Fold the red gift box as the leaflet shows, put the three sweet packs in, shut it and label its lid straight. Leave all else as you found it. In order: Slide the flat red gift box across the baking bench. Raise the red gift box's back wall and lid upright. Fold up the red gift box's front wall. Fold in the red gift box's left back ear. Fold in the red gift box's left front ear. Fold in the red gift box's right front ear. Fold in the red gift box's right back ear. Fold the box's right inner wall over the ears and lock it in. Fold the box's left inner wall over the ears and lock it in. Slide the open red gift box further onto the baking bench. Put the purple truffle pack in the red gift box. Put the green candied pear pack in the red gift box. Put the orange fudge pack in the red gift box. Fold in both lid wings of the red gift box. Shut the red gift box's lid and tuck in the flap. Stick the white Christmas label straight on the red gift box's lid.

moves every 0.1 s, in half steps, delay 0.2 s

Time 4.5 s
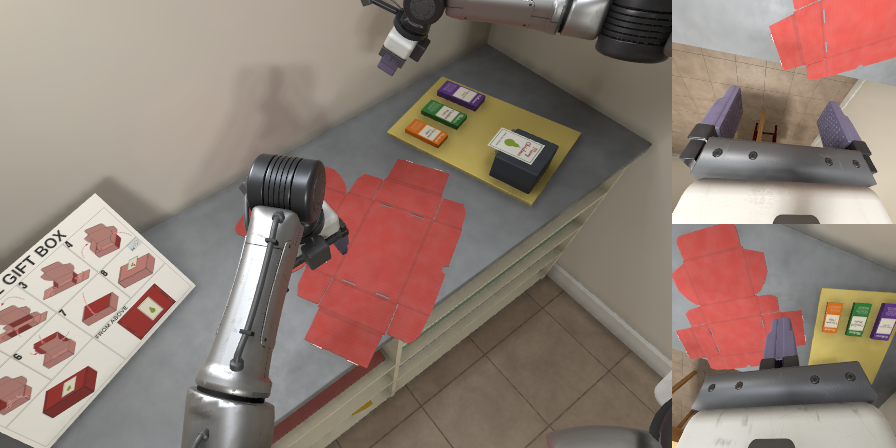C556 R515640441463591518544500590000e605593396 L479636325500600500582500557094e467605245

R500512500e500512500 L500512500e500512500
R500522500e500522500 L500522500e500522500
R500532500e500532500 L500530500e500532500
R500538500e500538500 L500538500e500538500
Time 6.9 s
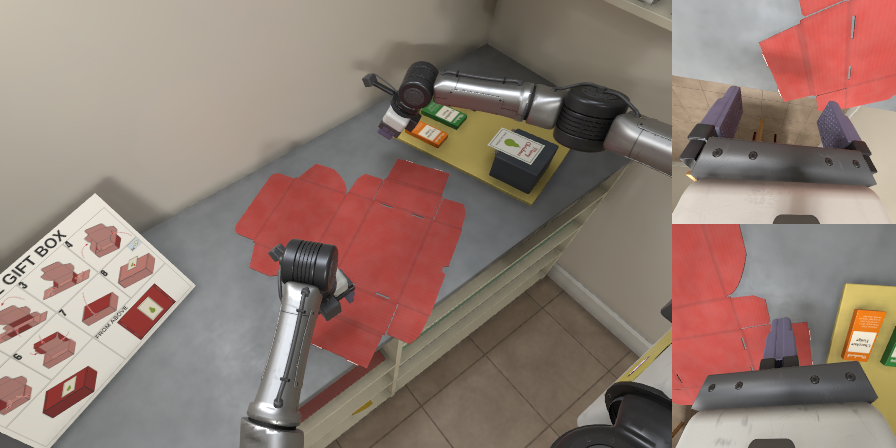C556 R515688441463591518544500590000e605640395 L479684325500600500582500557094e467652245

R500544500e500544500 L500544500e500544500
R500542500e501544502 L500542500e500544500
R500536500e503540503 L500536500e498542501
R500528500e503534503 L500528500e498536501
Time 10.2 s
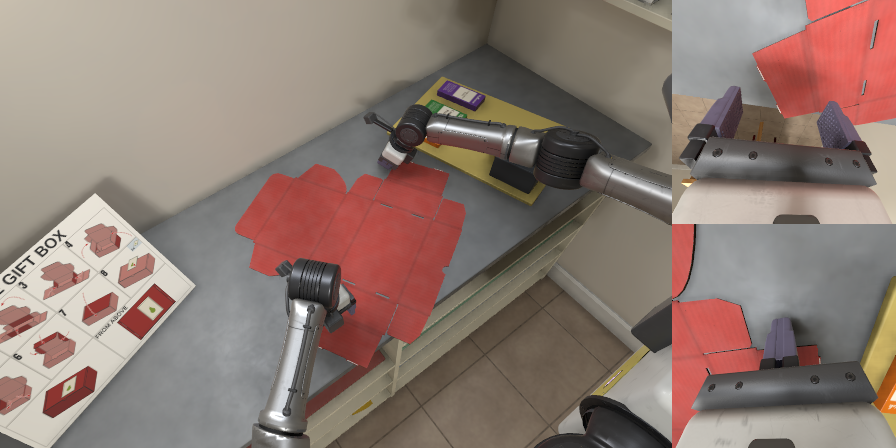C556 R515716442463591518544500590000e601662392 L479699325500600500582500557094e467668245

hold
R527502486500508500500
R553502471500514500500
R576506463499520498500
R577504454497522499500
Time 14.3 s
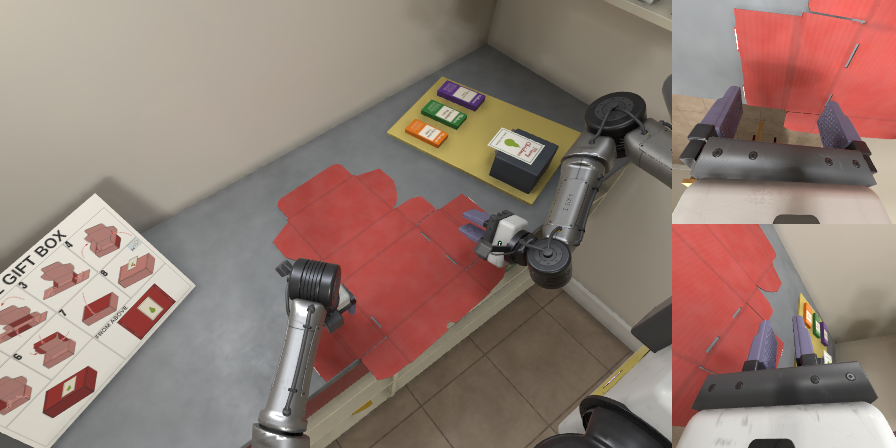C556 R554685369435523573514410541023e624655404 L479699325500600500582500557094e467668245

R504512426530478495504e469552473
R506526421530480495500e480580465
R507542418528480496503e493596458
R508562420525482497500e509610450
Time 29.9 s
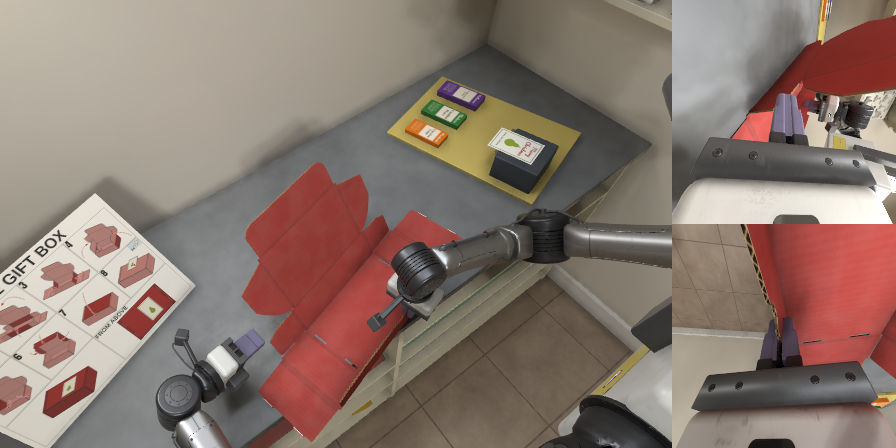C556 R522707334500600501423499564003e592690364 L444700319558539572542410515000e476681228

L489534504470490490500
L494520502483494496500
L498508501
hold
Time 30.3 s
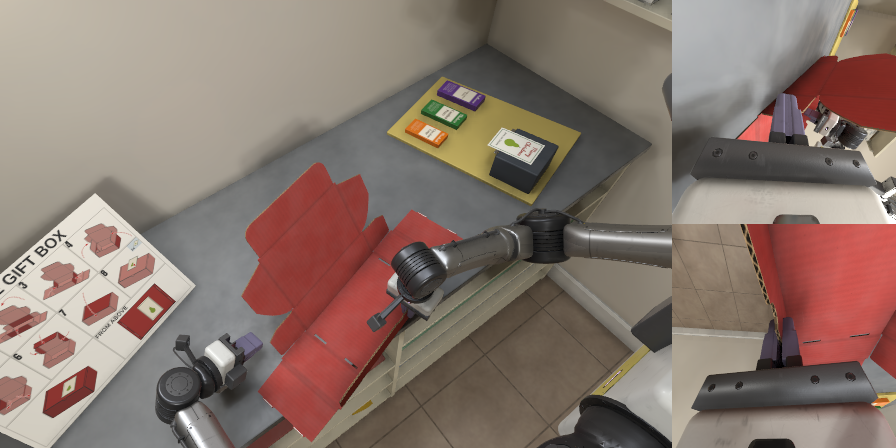C556 R522707334500600501423499564003e592690364 L441708320556550566532413538000e474679232

hold
L529502521
L557506536500498500500
L568510517501490504500
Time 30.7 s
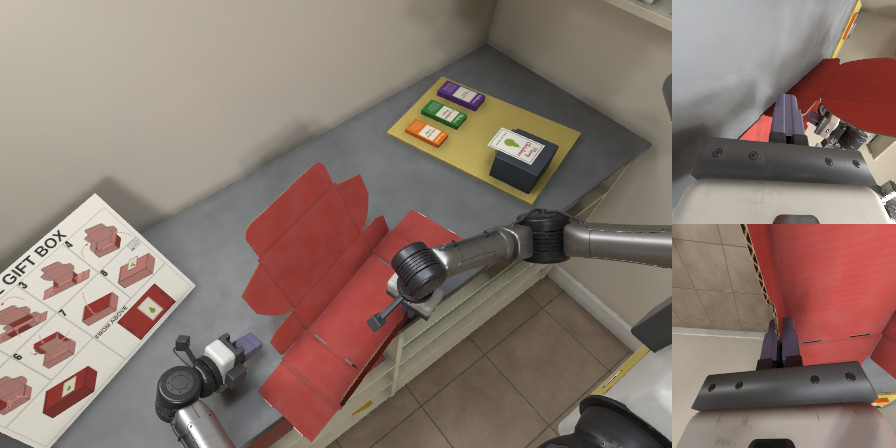C556 R522707334500600501423499564003e592690364 L441708320556550566532413538000e474679232

L561510481505482509500e521492413
L553508469506476515500
L543502477503472520500
L537496490500474523500
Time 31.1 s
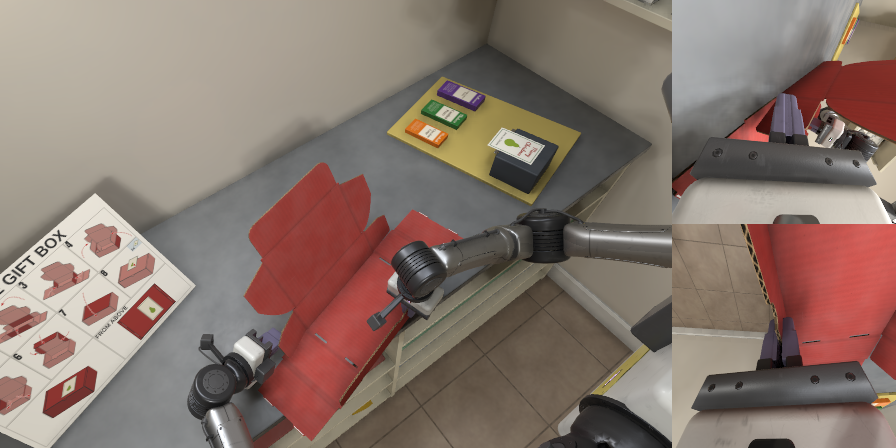C556 R523707334500600501423500564003e592690364 L455710321545552573533415540000e478679218

L536496499495476526500
L533498509488482526500
L531498514483488528500
L529500515478492527500
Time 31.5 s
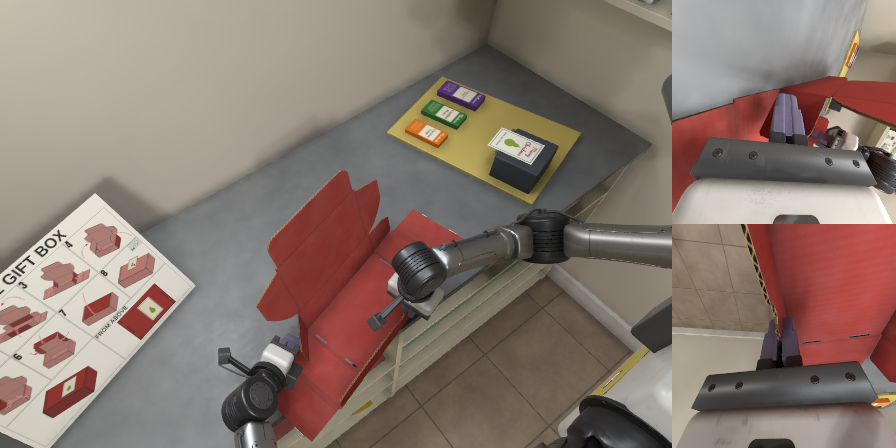C556 R523707334500600501423500564002e592690364 L462709320524559577539421547000e479673209

L528500513476496526500
R500506500500502500500 L528502511473498525500
L526502507471498526500
L526504505471498526500
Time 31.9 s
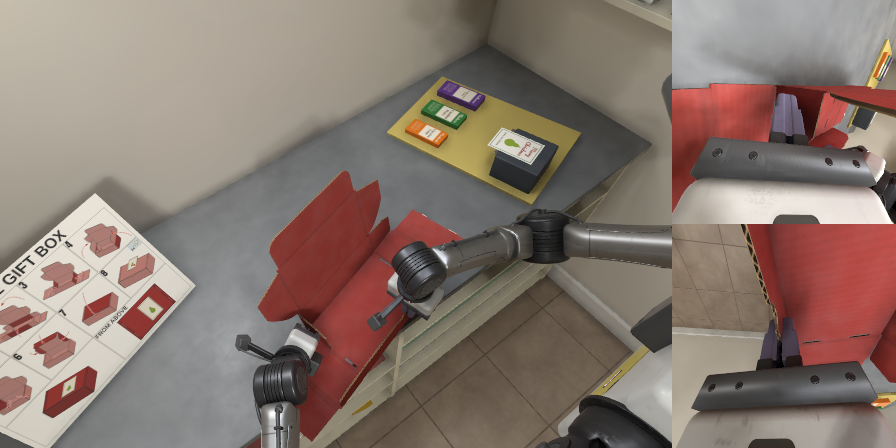C556 R523707334500600501423500564002e592690364 L468709323508573568551438560000e476667210

L526502505469498527500
L525502510469500525500
L523500515469502520500
L517498523468504516500
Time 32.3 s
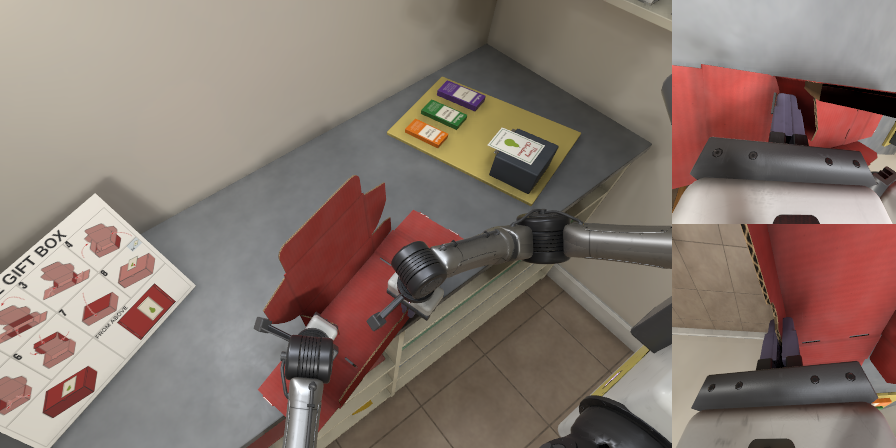C556 R523707334500600501424500565002e592690364 L473709324491586551559463572000e474671217

L512494532467504515500
L504494544471502515500
L498492546477500513500
L496476519484502497500
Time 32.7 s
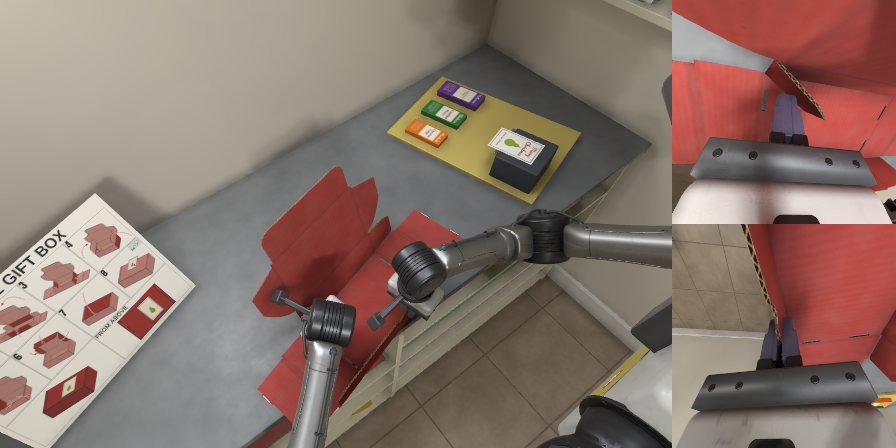C556 R523707334500600501424500565002e592691364 L476708329480593532563487576000e473678232

L495458481488504481500
L498448445495504470500
L510448426501504468500
L523458414505502468500
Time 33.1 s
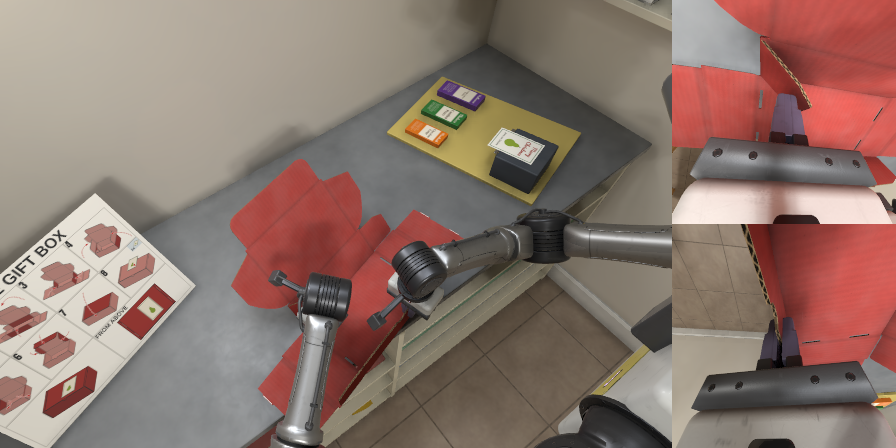C556 R523707334500600501424500565002e592691364 L475701329488597522564491576000e471676240

L536468409508504469500
L549482409510504470500
L558494410512504474500
L557502419510504477500
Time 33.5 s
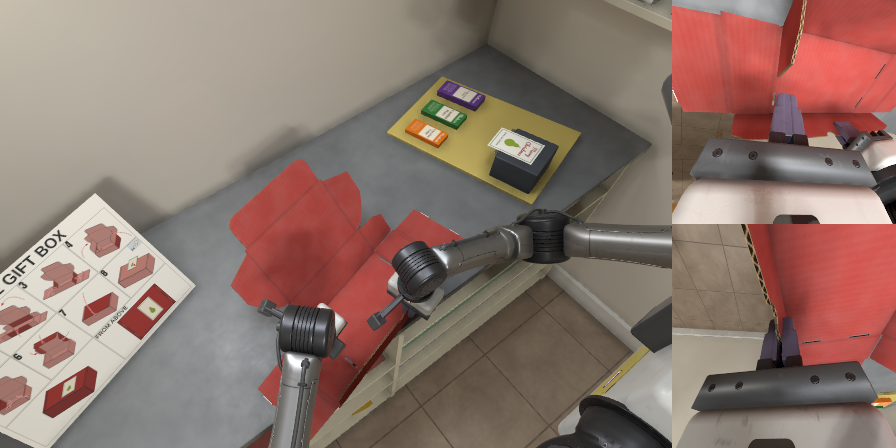C556 R523707334500600501424500565002e592691364 L480694313507596526562476574000e471668224

L552502429509504479500
L548506439510504481500e511310462
L545520443510504481500e515348484
L532540449507502485500
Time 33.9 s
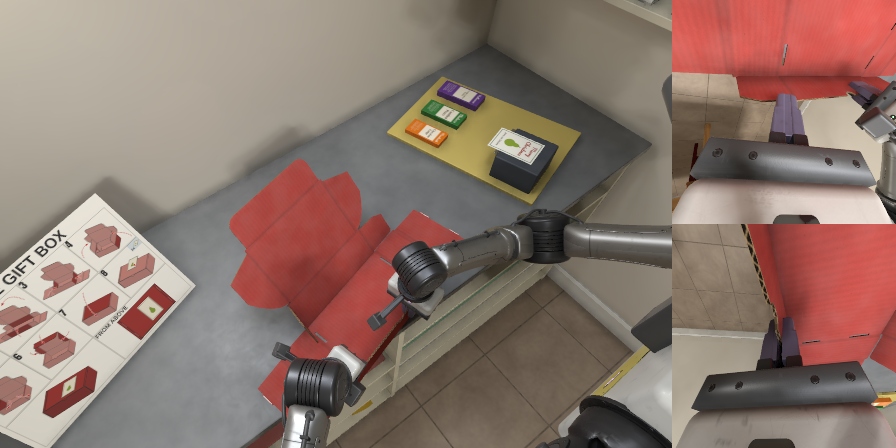C556 R523707334500600501424499565002e592690364 L492694296523592533559460570000e473631202

L511566468503500492500
L488574492499500498500
L465562509495500504500
L450540521488500509500
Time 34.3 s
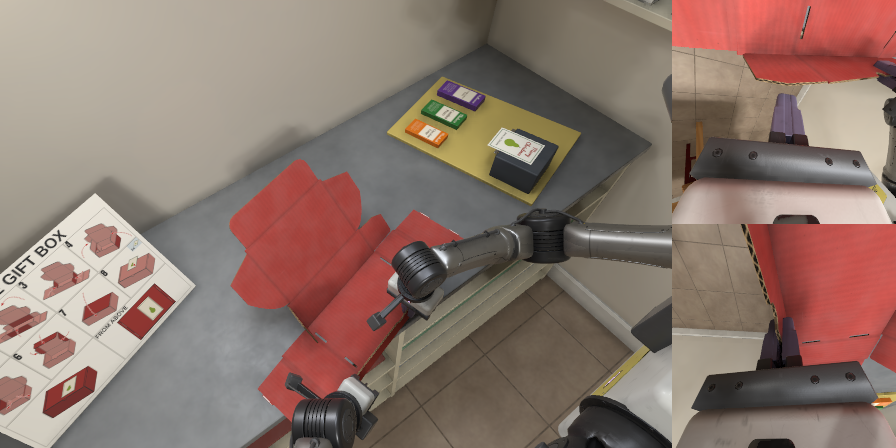C556 R523707334500600501424500565002e592690364 L496704289530589535557454568000e475622201

L453520539482500515500
L464508558477500519500
L480500572474498523500
L493498578477498519500
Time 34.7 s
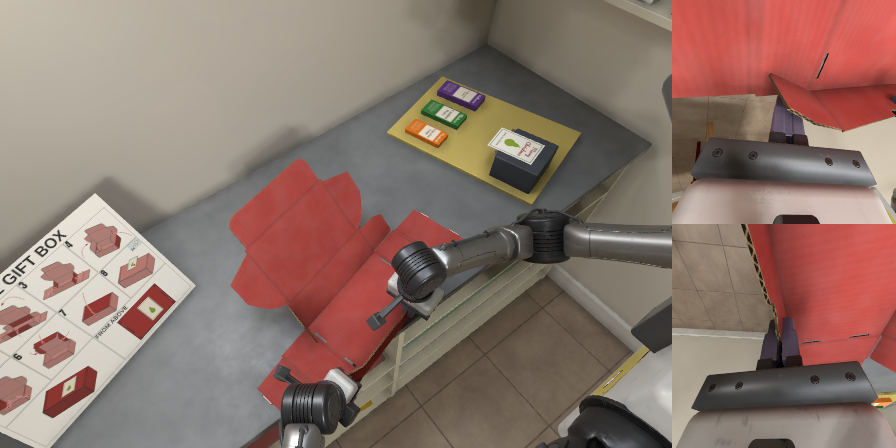C556 R523707334500600501424500565002e592690364 L487711295523593527560464572000e473642203

L501496581484500515500
L509498576
L532498556497500503500
L551500532
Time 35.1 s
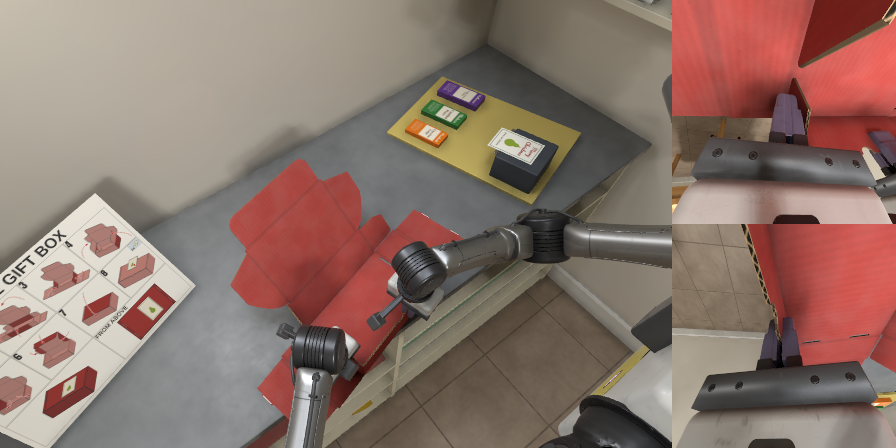C556 R523707334500600501424499565002e592690364 L486711310512598514563482576000e473671220

L558498512
L551500500
L531500497
hold
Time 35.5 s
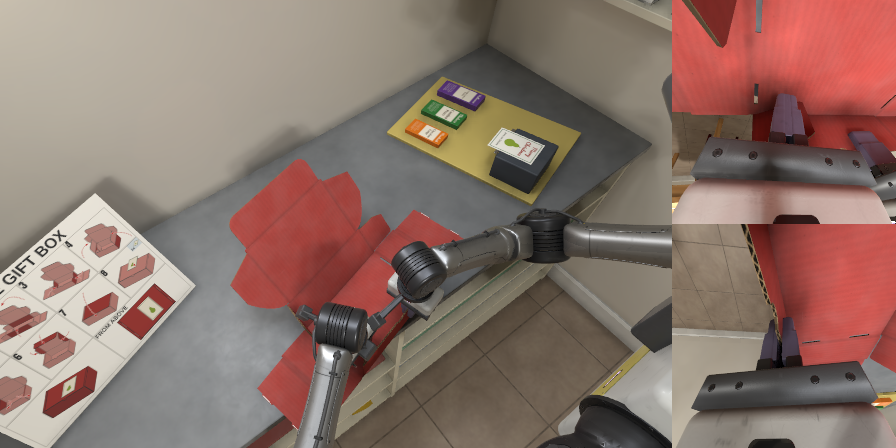C556 R523707334500600501424499565002e592690364 L496711316511599513563483576000e474680231

hold
L471470502
L444440504
L431422498
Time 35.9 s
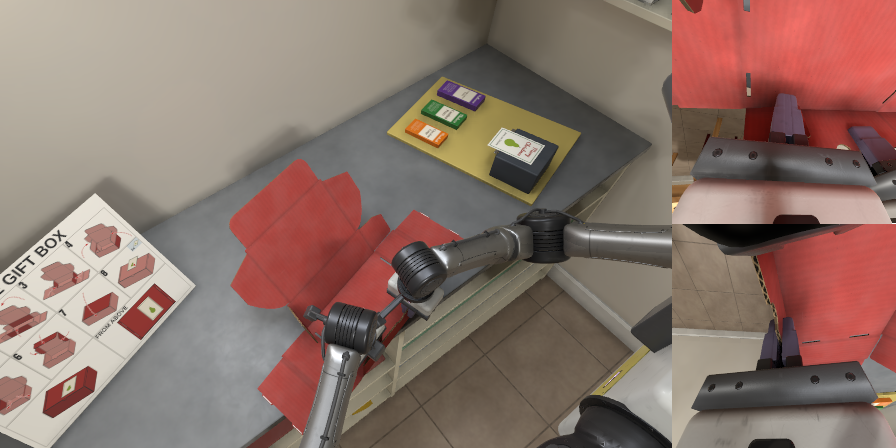C556 R523707334500600501424499565002e592690364 L498711316511598513563483576000e475680232

L441428492498500501516
L451448495493500505500
L460470502490500508533
L465490509487500511500e487482526
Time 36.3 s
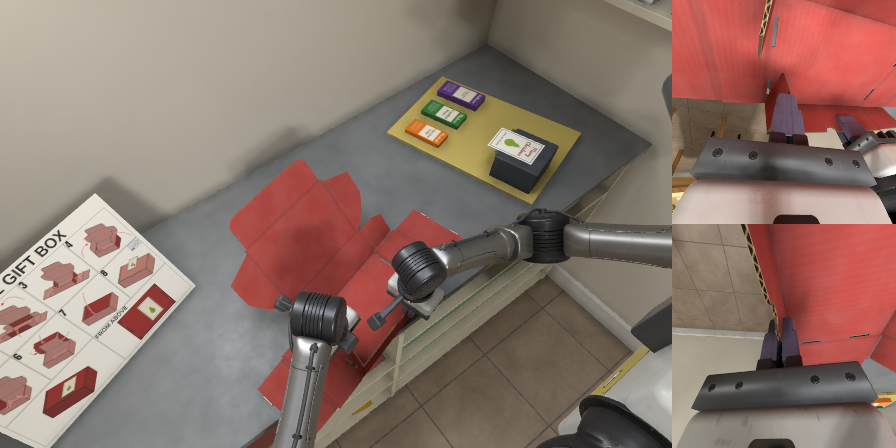C556 R523707334500600501424500565002e592690364 L485696316511599513563484576000e471672231

L466498511487500511537e487478526
L468512512486500509500e491486527
L473530512487500505523e494496524
L477558513489500500500e501510519
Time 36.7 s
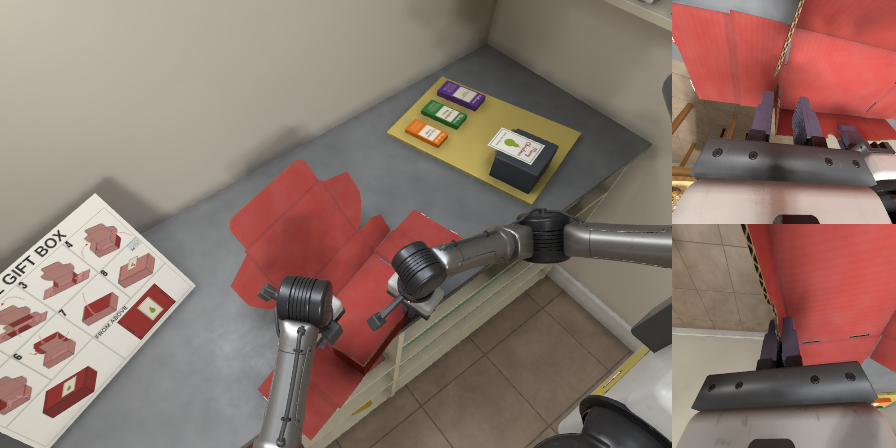C556 R523707334500600501424500565002e592690364 L477694318504600504564495577031e468668236

L483578511492500495500
L493576505
L503564497497500497493
L511538489
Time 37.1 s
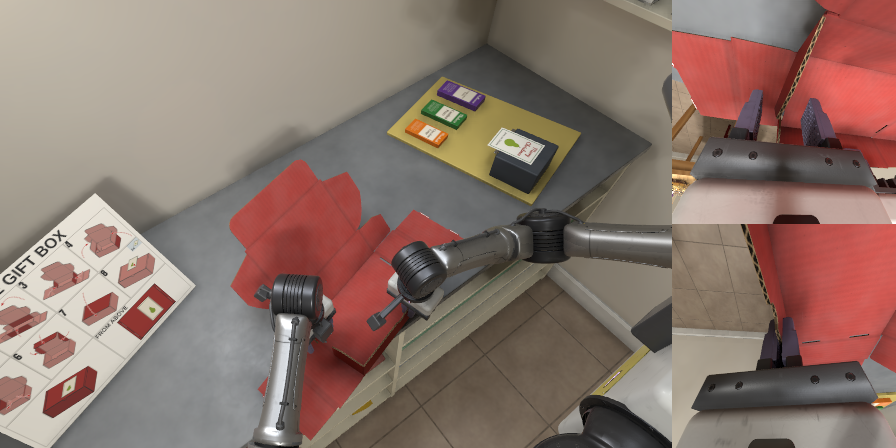C556 R523707334500600501424500565002e592690364 L473706320505600496564500577049e468670241

L522522485500500500485
L528522483
L532526482499502498475
L529526485
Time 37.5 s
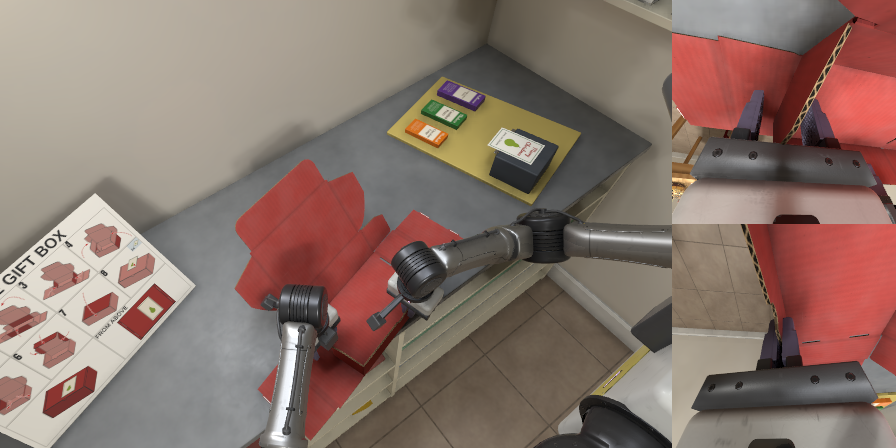C556 R523707334500600501424500565002e592690364 L475712318504600497564500577042e469672239

L525526488497500497500
L515520494
L508512499497500497478
hold
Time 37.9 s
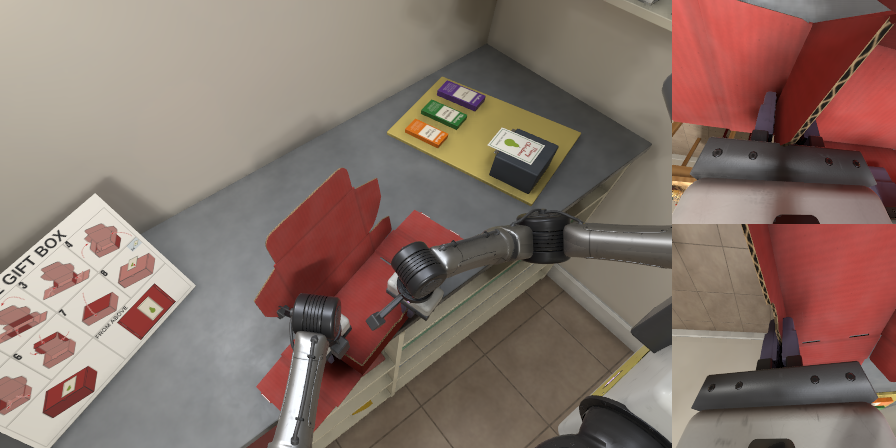C556 R522707334500600501424499565003e592690364 L480716315504600497563500577022e470673235

hold
hold
hold
hold
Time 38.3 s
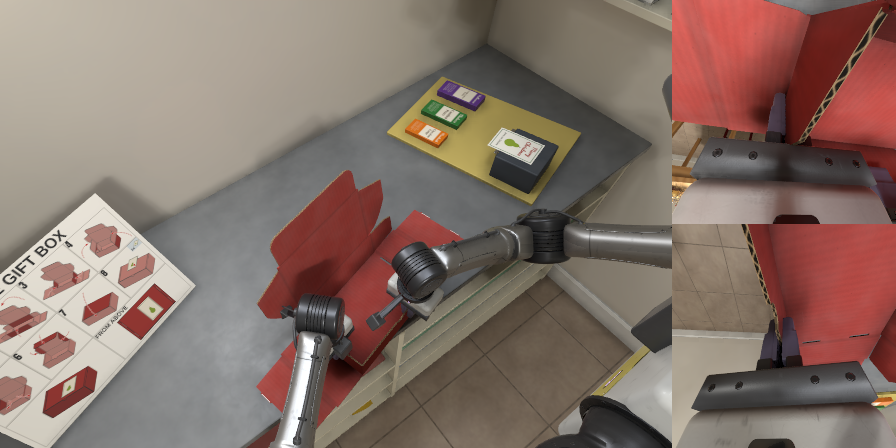C556 R522707334500600501424499565003e592690364 L481716315503600497564500577003e470674236

R500500500500500500500
hold
hold
hold
R500500500500500500500
hold
hold
hold
R500500500500500500510
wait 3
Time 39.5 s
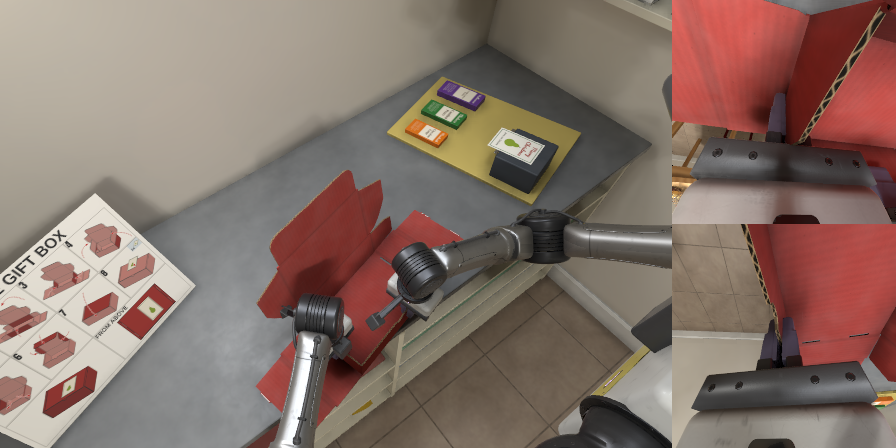C556 R522707334499600502425498566002e592690364 L481716316503600497564500577003e470674236

R500500500499500498507
hold
R503492501500498500500e499492509
R508462503497498499500e492464531
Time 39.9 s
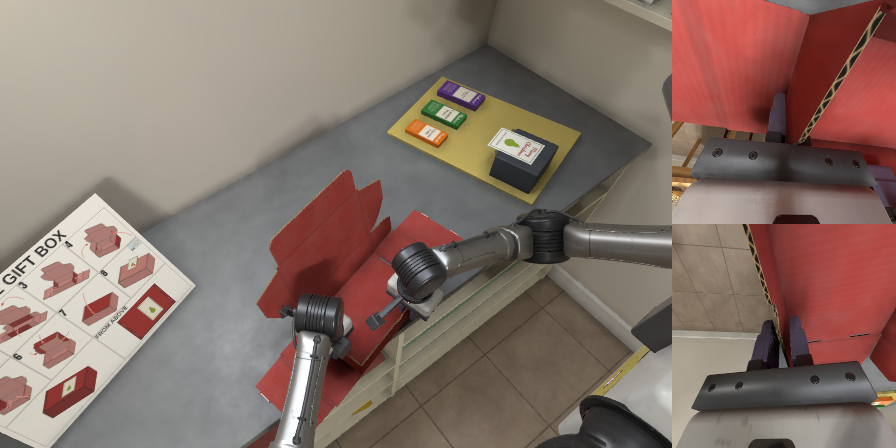C556 R522707334500600502425499566020e592690364 L481716316503600497564500577003e470674236

R516436509496502500480e492442552
R536442527494514502500e520450569
R557468545491524505500e554470580
R576488559488532507500e583476590
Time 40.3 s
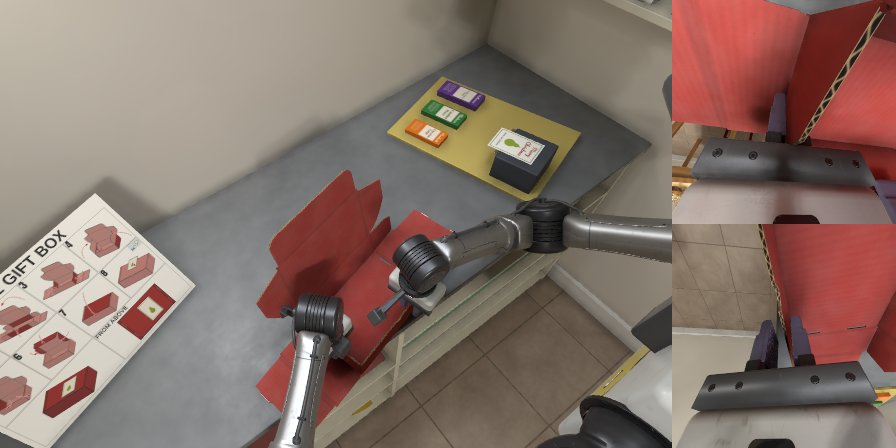C556 R524700334500600500425500566020e591684369 L480716316503600497564500577003e470674236

R581498561485534506500e600470595
R580506559485536506500e606462588
R572516554485536506500e602478566
R557536538488536502500e586510534
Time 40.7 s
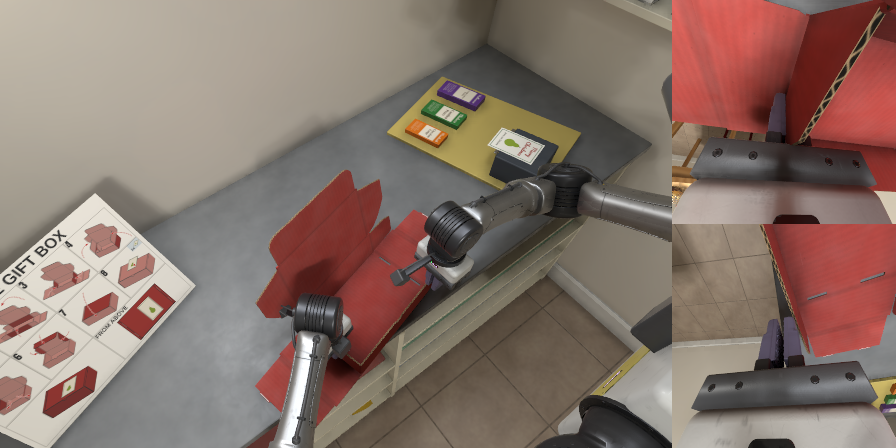C556 R539696346494600492442503581000e611675391 L480716316503600497564500577003e470674236

R538556522490538497500
R516562515494538496500
R497558520496538495500
R475542529496538495500
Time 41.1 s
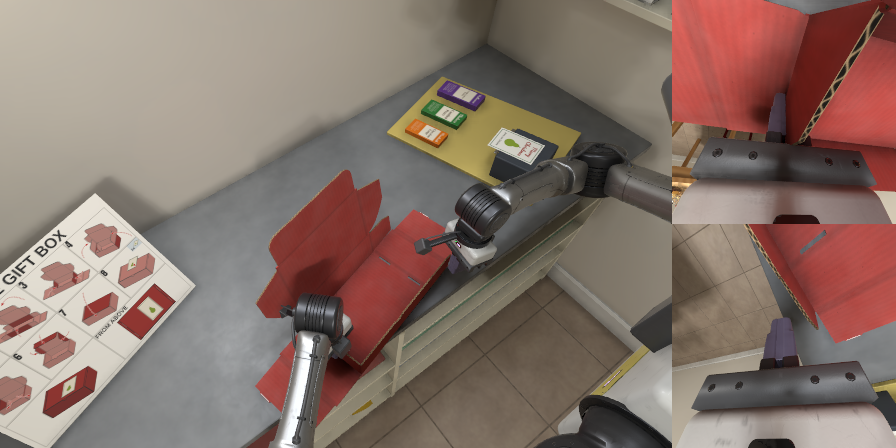C556 R549702353490599487462508592000e624678395 L480716316503600497564500577003e470674236

R458524531496538495500
R448510532496538495500
R447504524496538495500
R448500509496538495500
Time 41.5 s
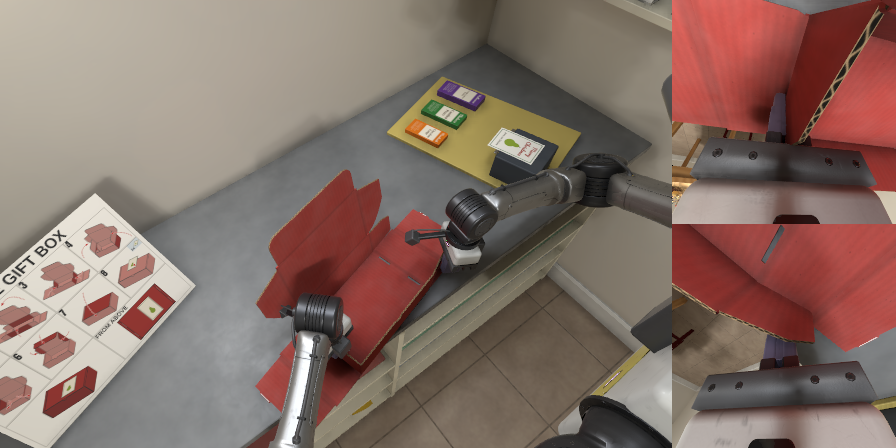C556 R545711358490599487489512599000e624683393 L480716316503600497564500577003e470674236

R450500491496538495500
R448500481496538495500
R443498474496538495500
R438498472496536495500
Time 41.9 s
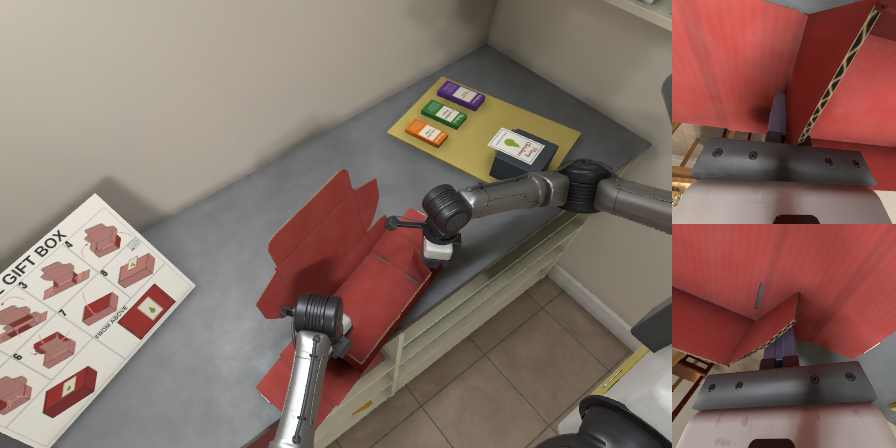C556 R534712361490599486516515598000e616683389 L480716316504600497563500577003e470674236

R439498470497534497500
R459500460497534497500
R485500450497536497500
R507500446496532495500
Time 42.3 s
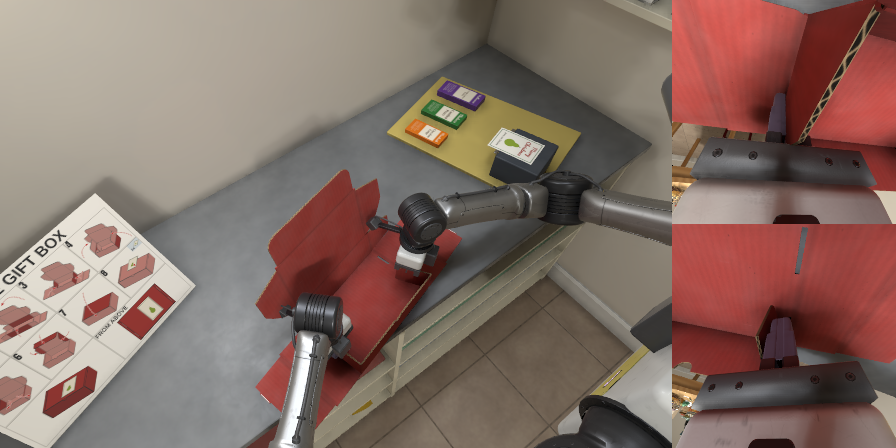C556 R520711355490599486544517588000e602683380 L480716316503600497564500577003e470674236

R516500451497526497500
R512500470499516498500
hold
hold
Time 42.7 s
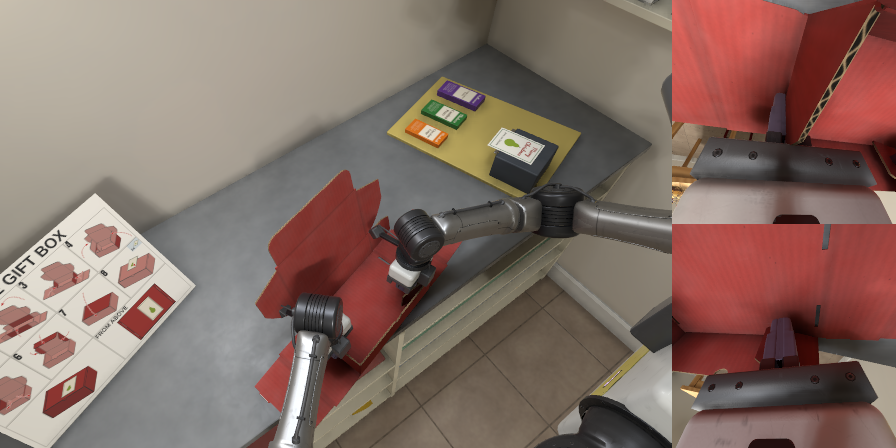C556 R521711346490598486561517577000e601687376 L480716316503600497564500577003e470674236

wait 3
R504502499
hold
hold
R495470527
R490438557e491450533
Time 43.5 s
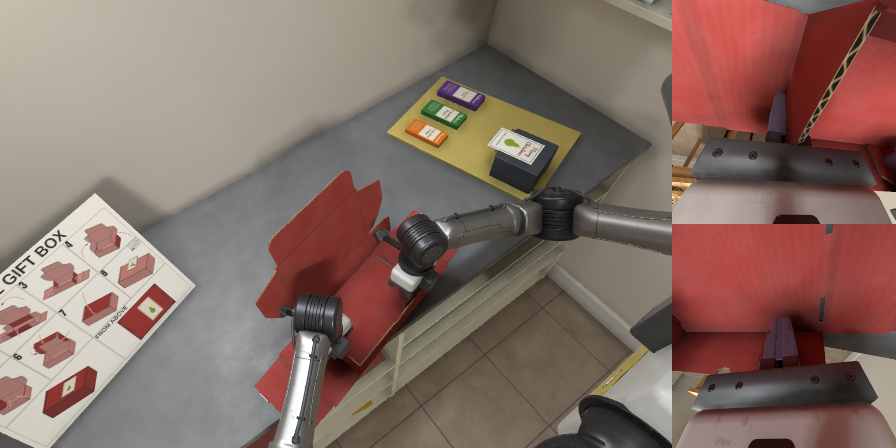C556 R521711344490599486563517576000e601688376 L480716316503600497565500576003e470674236

R493416571498498501500e496426553
R505422569496496501500e508418561
R517440566486490503500e529436560
R524460568477482507500e541466546
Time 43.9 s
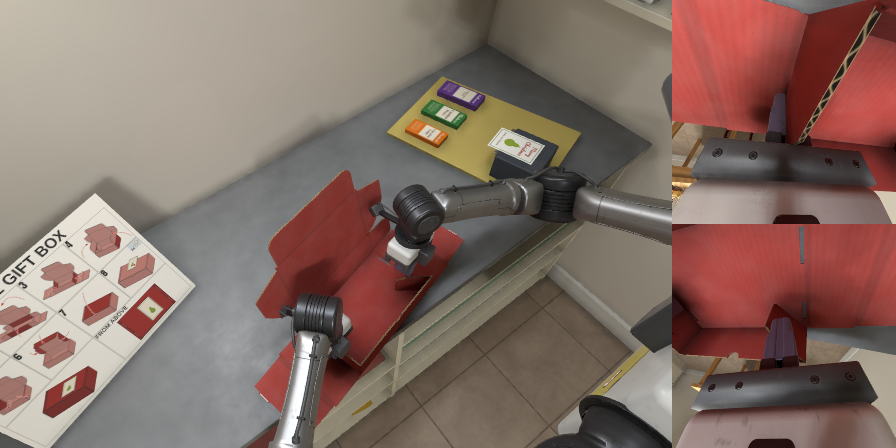C556 R520697357489598485562518576000e601675385 L480716316503600497564500577003e470674236

R525474567472478511500
R521482567471480515500
R509492563470484518500
R497498559469488520500
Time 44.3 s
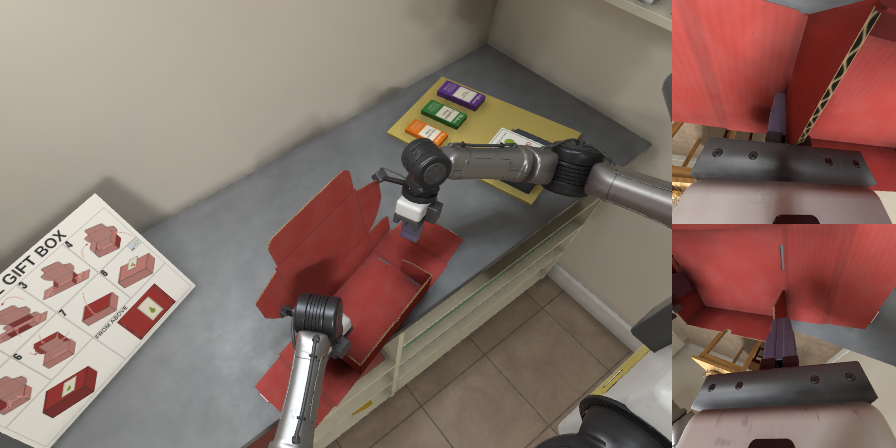C556 R525690371486593466549536579000e610671393 L480716316503600497564500577003e470674236

R489506556470492522500
R487514556471498524500
R486520559471504524500
R485524561471508524500
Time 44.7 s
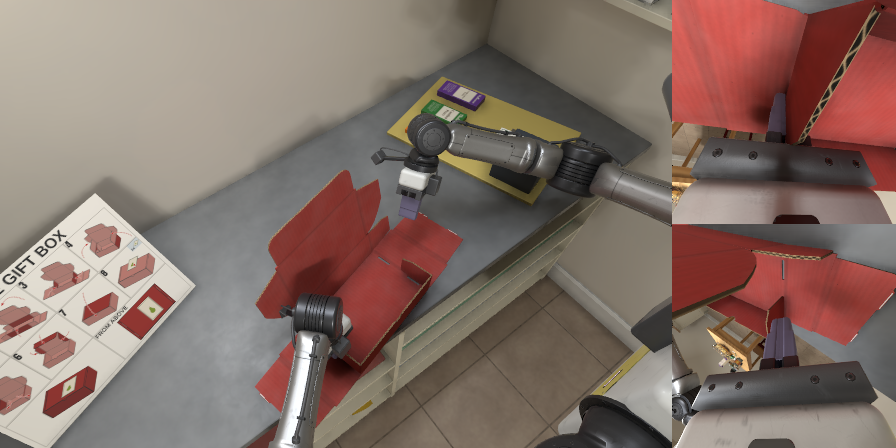C556 R523690383474580446537560571000e613674393 L480716316503600497564500577003e470674236

R478536555470514522500
R469548544471518520500
R457564527473522514500
R447568512476524511500
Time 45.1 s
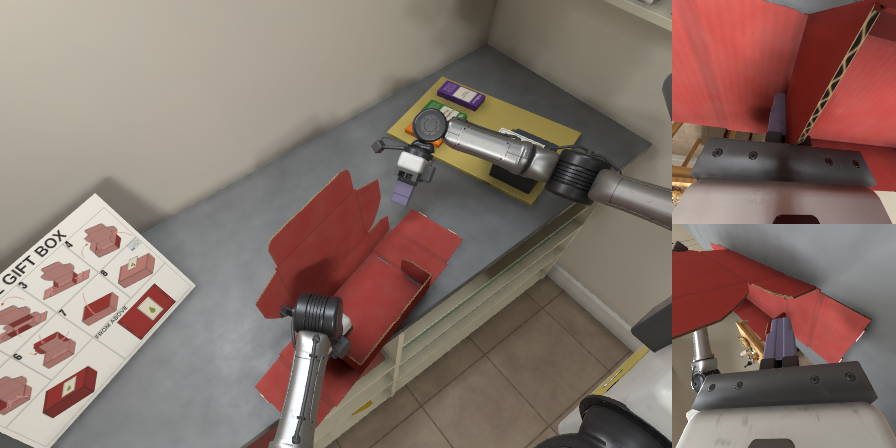C556 R519697395457561433531579553000e611678389 L480716316503600497564500577003e470674236

R443556479483518506500
R450534448493512503500
R487518437501510504500
R527512441506514504500e578568496
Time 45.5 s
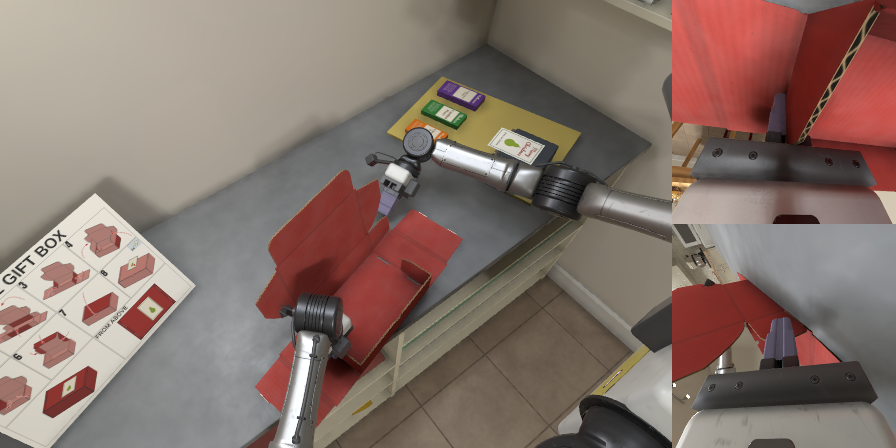C556 R509708394446550432532586539000e605681384 L480716316503600497564500577003e470674236

R544508451511522507500
R535502457517526506500
R524500461521528505500
R514498463525526503500
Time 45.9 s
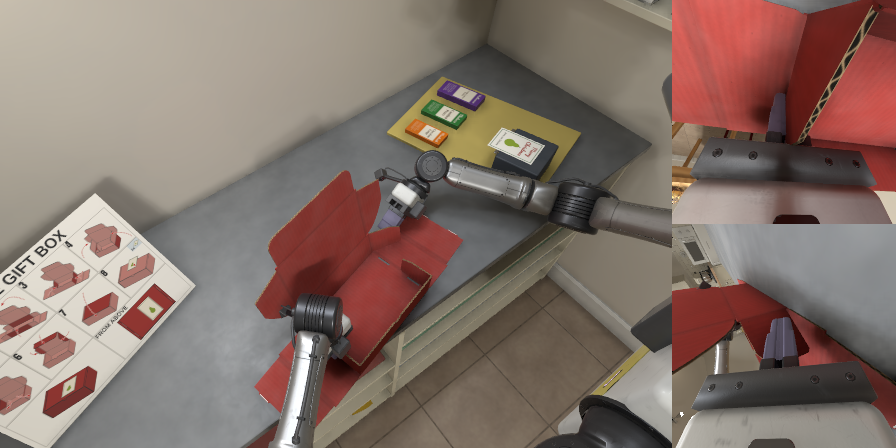C556 R512710383437552442533585540000e616692382 L480716316503600497564500576003e470674236

R504498464527520498500
R495498465531514491500
R491498469533508485500
R491500469533506481500
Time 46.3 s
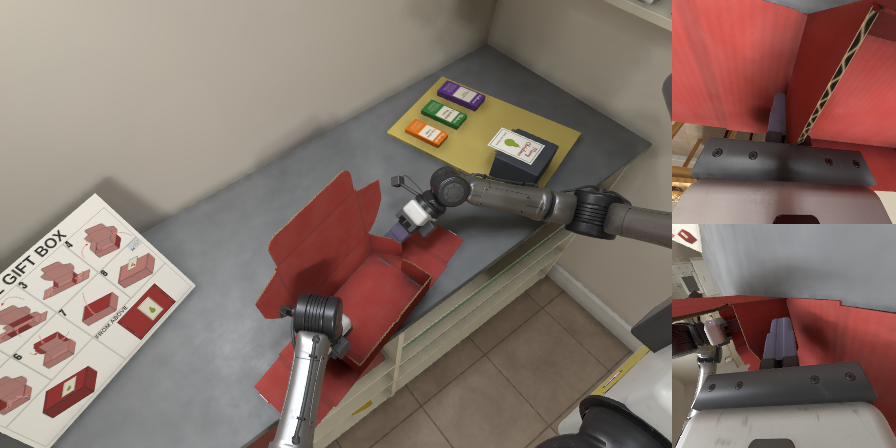C556 R514709375429561464541577549000e627698381 L480716316503600497564500576003e470674236

R495502470533504479500
R498502471532502477500
R502502471531502475500
R502502471531502475500
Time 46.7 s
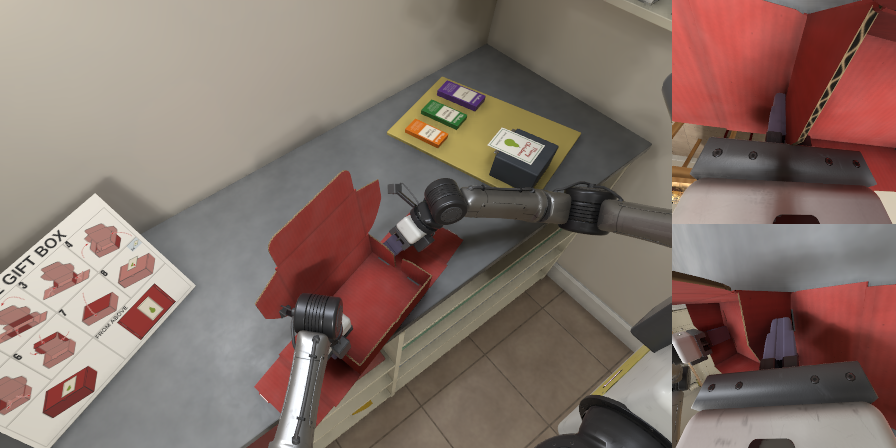C556 R512709369437576484552557563000e622695382 L480716316503600497564500577003e470674236

R500502472529500474500
R495500474528498472500
R484496476525498469500
R473494480523498470500
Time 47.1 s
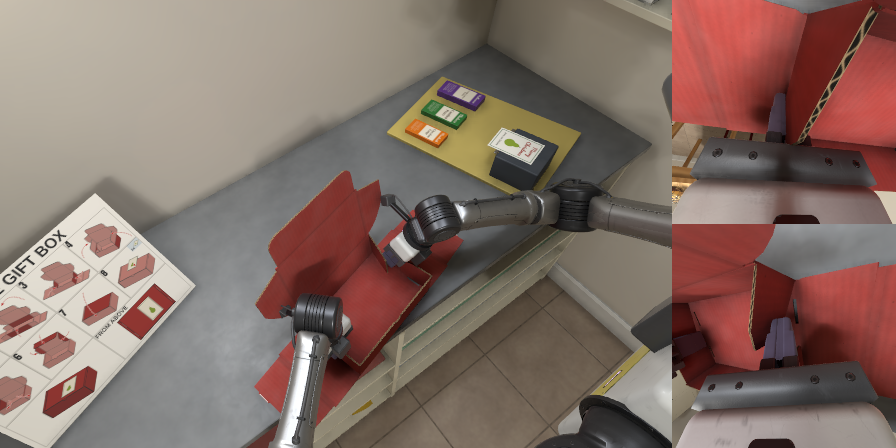C556 R512710363454589504562528573000e610688381 L480716316503600497565500576003e470674236

R456496485523498476500e418450475
R444498489524498484500
R461500493518500491500
R486500497
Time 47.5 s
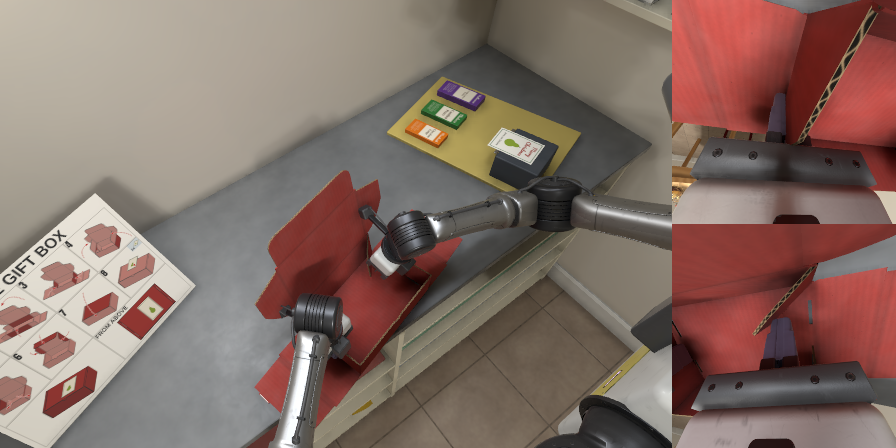C556 R505709360469593518564507577000e598681378 L480716316503600497564500577003e470674236

hold
hold
hold
Re497474516
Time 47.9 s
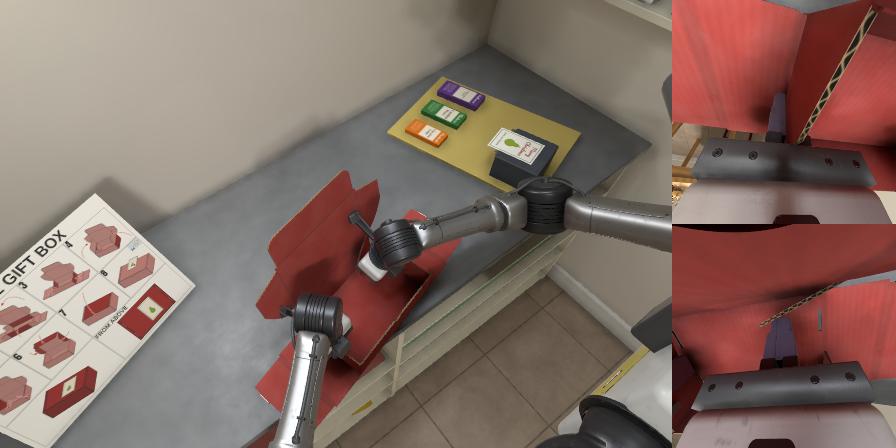C556 R501709360471593523564501577000e591678375 L480716316503600497564500577003e470674236

Re495446532
Re492430535
R500500500e490428530
Re488426524
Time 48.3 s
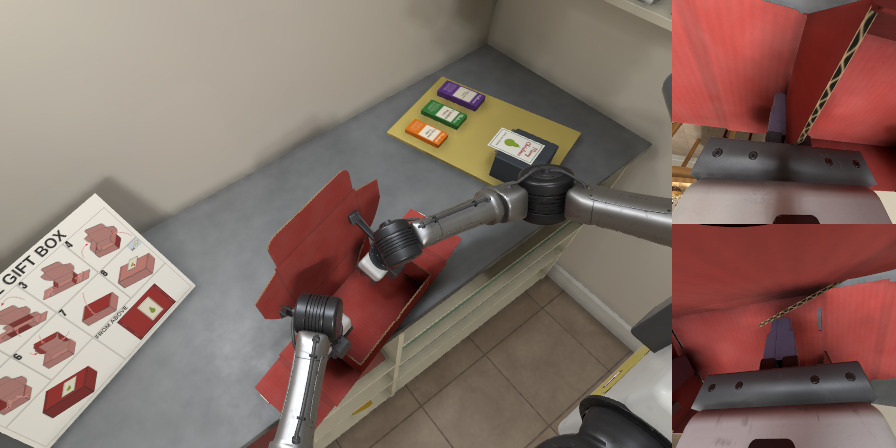C556 R501709360471593523564501577000e591669380 L480716316503600497564500577003e470674236

Re486426518
R502500499e486422514
Re483422506
Re491446504
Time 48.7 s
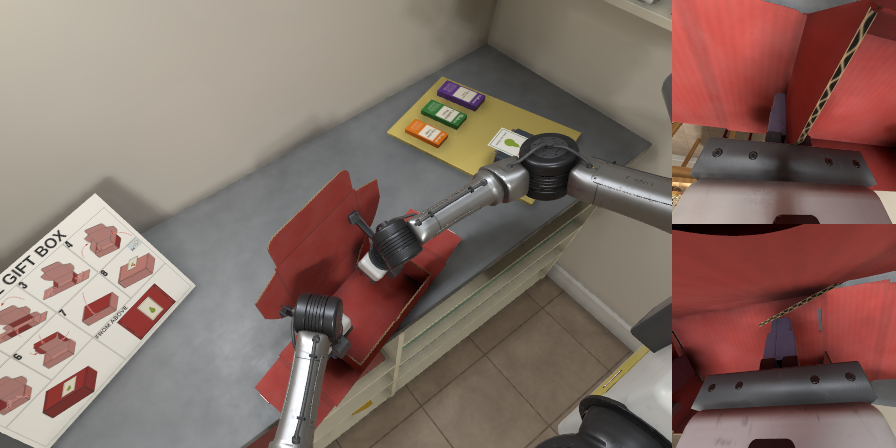C556 R501709360471593523564501577000e589658383 L480716316503600497564500577003e470674236

hold
hold
hold
hold
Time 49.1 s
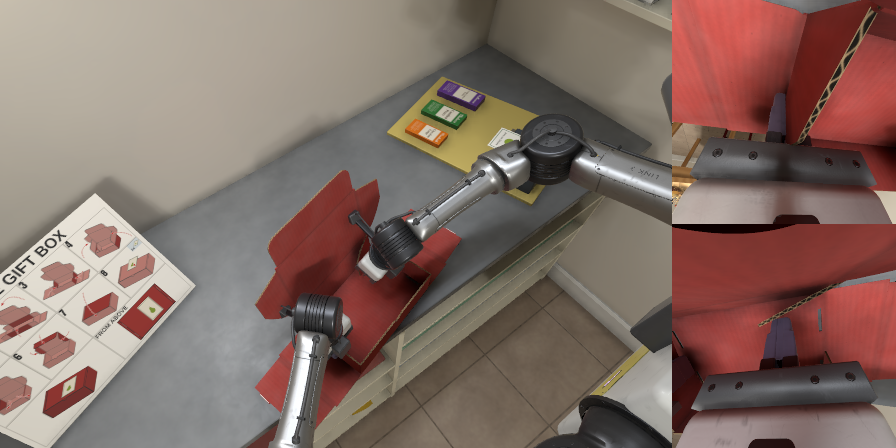C556 R501709360471593523564501577000e586647384 L480716316503600497564500577003e470674236

R523474504485498493500
R547448510470498488500
R564434523464498490500
R569440525462496495500e578486560
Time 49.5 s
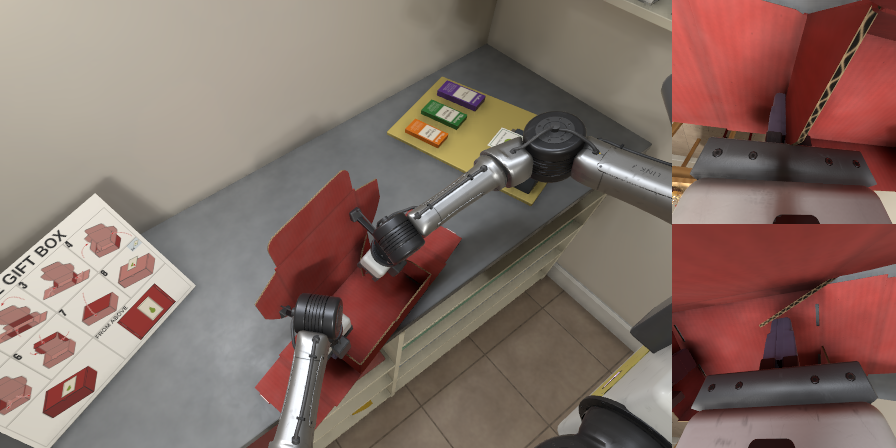C556 R504705360474595516564505577000e588646385 L480716316503600497564500577003e470674236

R569456536462496502500e594500561
R566478545463496510500e602520555
R565500554463496516500e613538549
R562508558464496518500
